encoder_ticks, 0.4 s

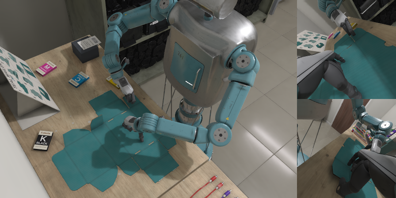R joints 49 47 -61 110 85 -60 -36, 382 -116 20, -6 6 -100, 9 99 6, 29, tips 17 16 108, 16 75 107, 6 44 75. L joints 53 26 -57 88 72 -66 -35, 477 52 12, 0 0 -100, -17 98 0, 73, tips 15 13 123, 15 -107 123, 6 -43 74. Torso joints 348. Base. Camera 919 648 1169, -42 -48 -77, -79 61 5
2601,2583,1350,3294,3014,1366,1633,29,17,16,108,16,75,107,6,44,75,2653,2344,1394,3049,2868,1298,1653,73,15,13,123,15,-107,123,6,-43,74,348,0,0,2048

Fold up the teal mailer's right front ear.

2668,2471,1332,3309,2950,1320,1781,24,16,20,106,16,76,107,6,43,75,2645,2339,1392,3029,2873,1306,1634,56,14,-1,126,16,-102,125,6,-43,75,347,0,0,2048
